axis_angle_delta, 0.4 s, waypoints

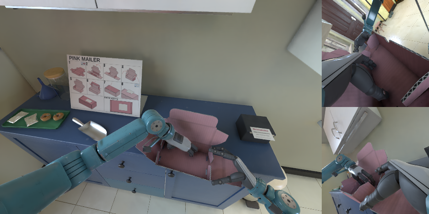R 393 -145 849, -2 98 -20, 92 10 38, 96, tips 15 -10 124, 21 103 125, 5 104 125. L 451 -18 817, 22 -4 -98, 13 99 -2, 81, tips 14 2 124, 21 -95 125, 4 -94 125. Base. Head 10 44. Camera 149 15 1362, 71 13 -69, 18 -98 0

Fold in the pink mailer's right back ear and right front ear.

right position: 0.0 1.7 -0.4; rotation: 0.29 -0.08 -0.95 14.8; thumb: 0.0 0.0 0.1; index: 0.0 0.0 0.1; middle: -0.2 -0.3 0.1
left position: 0.0 0.1 -1.2; rotation: -0.54 0.79 0.29 0.7; gripper: 6.6; thumb: 0.6 -0.6 0.1; index: 0.0 -0.1 0.0; middle: 0.0 0.1 0.0
base: 0.0 0.0 0.0
